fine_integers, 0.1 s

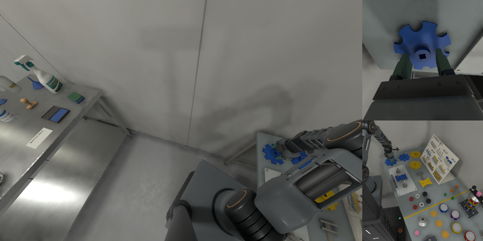R 488 -161 887, -1 1 -100, -83 -55 0, 55. Base. Camera -3 204 1600, 43 28 -86, 55 -84 0
48762,-16140,88691,-27634,14872,127,5542,0,0,0

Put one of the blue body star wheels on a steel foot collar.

48745,-16126,87569,-27632,14872,101,5542,-1,0,0
